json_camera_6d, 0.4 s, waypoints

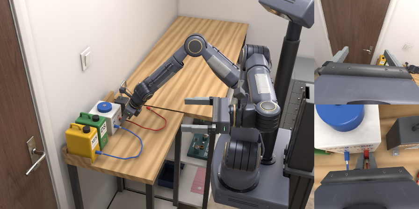R -169 74 1773, -50 61 62, 31 -54 78, 13. L 87 28 1036, -99 -3 16, 14 -63 76, 110. Base. Camera 1103, 0 -83 -56
{"right": {"position": [-0.169, 0.074, 1.773], "rotation": [-0.806, -0.587, -0.079, 0.314, -0.536, 0.783], "gripper": 0.013}, "left": {"position": [0.087, 0.028, 1.036], "rotation": [-0.082, -0.775, -0.626, 0.144, -0.631, 0.762], "gripper": 0.110}, "base": [0.000, 0.000, 0.000]}

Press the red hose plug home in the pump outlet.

{"right": {"position": [-0.171, 0.075, 1.775], "rotation": [-0.803, -0.590, -0.083, 0.315, -0.538, 0.782], "gripper": 0.000}, "left": {"position": [0.085, 0.028, 1.036], "rotation": [-0.083, -0.775, -0.626, 0.144, -0.631, 0.762], "gripper": 0.110}, "base": [0.001, 0.000, 0.000]}
